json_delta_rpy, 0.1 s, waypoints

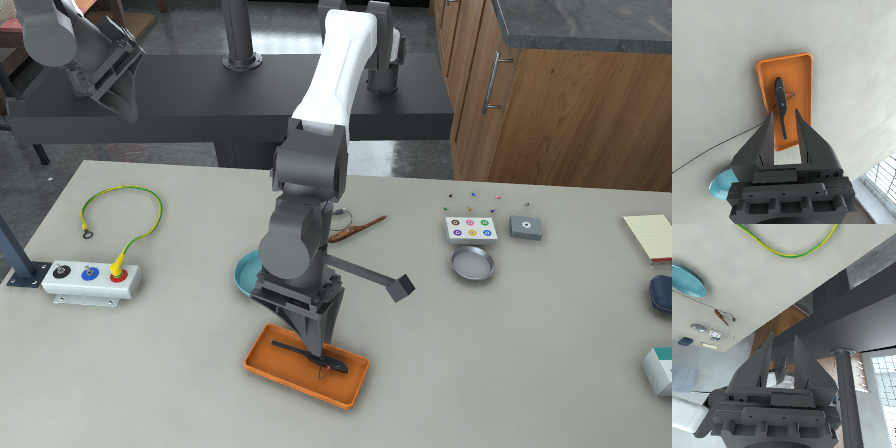R 309 -132 184, -23 51 -83, -88 -48 -5, 30. L 646 173 44, 30 -15 -94, 86 -39 34, 30. Camera 1019 180 649, -70 2 -72, 2 100 0

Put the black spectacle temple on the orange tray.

{"right": {"position": {"x": 0.8, "y": 0.4, "z": 0.1}, "rotation": {"roll": 0.0, "pitch": -0.1, "yaw": 0.0}}, "left": {"position": {"x": -20.2, "y": 5.4, "z": 56.0}, "rotation": {"roll": -0.5, "pitch": -1.8, "yaw": 0.0}}}
